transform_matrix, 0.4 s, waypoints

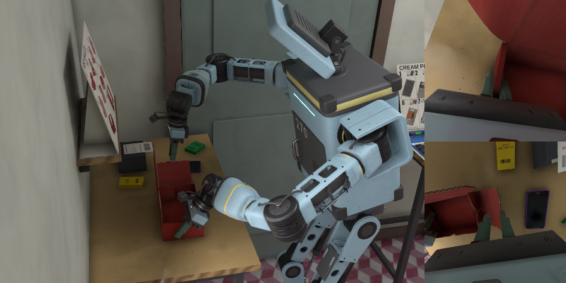R 519 -212 147, 17 5 -98, -6 -100 -6, 21. L 555 76 27, 60 -3 -80, -7 -100 -1, 9. Base. Camera 753 1320 1089, -21 -84 -50, -97 24 0
right matrix: 0.984 -0.056 0.169 0.519 -0.066 -0.996 0.052 -0.212 0.165 -0.062 -0.984 0.147; gripper: 0.021
left matrix: 0.794 -0.069 0.604 0.555 -0.063 -0.998 -0.032 0.076 0.605 -0.013 -0.796 0.027; gripper: 0.009
base: 0.000 0.000 0.000

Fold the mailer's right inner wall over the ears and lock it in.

right matrix: 0.997 -0.070 0.015 0.515 -0.071 -0.979 0.190 -0.257 0.001 -0.191 -0.982 0.100
left matrix: 0.787 -0.064 0.613 0.555 -0.063 -0.998 -0.024 0.076 0.613 -0.019 -0.790 0.022; gripper: 0.006
